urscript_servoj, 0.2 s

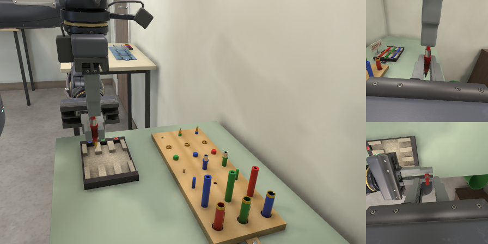R joints -21 16 -15 119 -21 50 21, 372 -196 188, 0 0 -100, -1 -100 0, 26. L joints 15 85 39 106 86 30 -5, 370 -199 137, 0 -100 0, -100 0 0, 10. Torso joints 543. Base. Camera 347 -657 374, 35 83 -43, 93 -36 6
servoj([-0.3635, 0.2816, -0.2545, 2.0794, -0.3688, 0.8644, 0.3734]) # right
rq_move(194) # right
servoj([0.2628, 1.4837, 0.6777, 1.8543, 1.4970, 0.5290, -0.0948]) # left
rq_move(231) # left
set_torso([0.543])
set_base([0.000, 0.000, 0.0000])

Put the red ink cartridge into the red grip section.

servoj([-0.3696, 0.2631, -0.2512, 2.0688, -0.3659, 0.8949, 0.3719]) # right
rq_move(255) # left
set_base([0.000, 0.000, 0.0001])
